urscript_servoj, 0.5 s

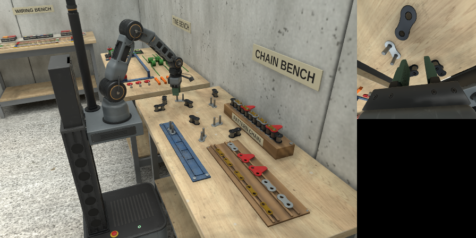R joints -17 21 116 -1 44 -132, 444 119 96, 0 -1 -100, -51 -86 1, 35. Torso joints 539. Base. Camera -35 -1404 770, 27 84 -47, 95 -32 -4
servoj([-0.3038, 0.3636, 2.0172, -0.0136, 0.7670, -2.2956])
rq_move(159)
set_torso([0.539])
set_base([0.000, 0.000, 0.0000])

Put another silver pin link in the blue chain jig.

servoj([-0.4230, 0.5348, 1.8190, -0.0084, 0.7903, -2.3545])
set_base([0.000, 0.000, 0.0003])
